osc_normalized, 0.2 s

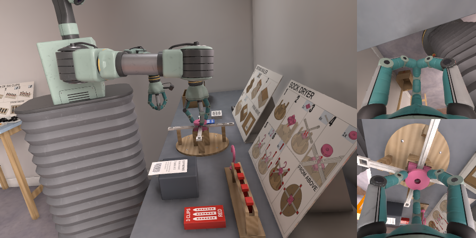R 456 -118 113, 0 1 -100, 79 -61 -1, 50, tips 0 -30 147, 29 17 146, -30 18 146. L 347 180 108, 0 0 -100, -16 -99 0, 0, tips 0 8 133, 7 -3 133, -7 -3 134. Base. Camera 138 -1005 431, 24 92 -31, 95 -29 -12

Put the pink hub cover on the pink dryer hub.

[0.000, 0.000, 0.000, 0.000, 0.000, 0.000, 0.50, 0.000, 0.000, 0.000, 0.000, 0.000, 0.000, 0.000, 0.000, 0.000, 0.000, 0.000, 0.000, 0.000, 0.000, 0.000, 0.99, 0.000, 0.000, 0.000, 0.000, 0.000, 0.000, 0.000, 0.000, 0.000, 0.000, 0.000, 0.000]
